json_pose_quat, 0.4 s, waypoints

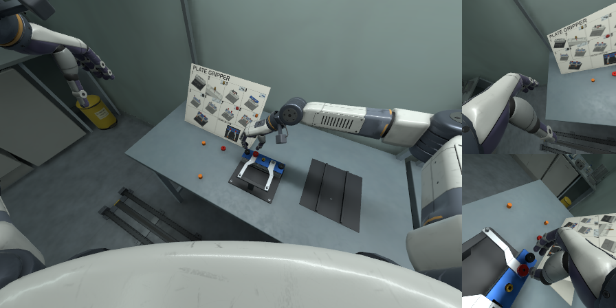R 519 -82 124, 0 0 -100, 28 96 0, 32, tips 14 24 125, 24 70 125, 7 70 126, -10 40 65, -22 40 59. L 472 336 413, 0 0 -100, -100 0 0, 96, tips 15 12 123, 21 -106 124, 4 -106 125, -13 -107 122, -28 -104 102. Camera 122 0 628, 58 1 -82, 1 -100 0
{"right": {"position": [0.519, -0.082, 0.124], "rotation": [0.000, -0.142, -0.990, 0.000], "gripper": 0.032, "thumb": [0.014, 0.024, 0.125], "index": [0.024, 0.070, 0.125], "middle": [0.007, 0.070, 0.126], "ring": [-0.010, 0.040, 0.065], "little": [-0.022, 0.040, 0.059]}, "left": {"position": [0.472, 0.336, 0.413], "rotation": [0.000, -0.708, 0.707, 0.000], "gripper": 0.096, "thumb": [0.015, 0.012, 0.123], "index": [0.021, -0.106, 0.124], "middle": [0.004, -0.106, 0.125], "ring": [-0.013, -0.107, 0.122], "little": [-0.028, -0.104, 0.102]}}

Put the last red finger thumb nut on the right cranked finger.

{"right": {"position": [0.595, 0.044, 0.072], "rotation": [-0.003, -0.112, -0.994, 0.000], "thumb": [0.015, 0.024, 0.125], "index": [0.024, 0.071, 0.125], "middle": [0.007, 0.071, 0.125], "ring": [-0.010, 0.040, 0.066], "little": [-0.021, 0.039, 0.060]}, "left": {"position": [0.472, 0.337, 0.413], "rotation": [0.000, -0.707, 0.707, 0.000]}}
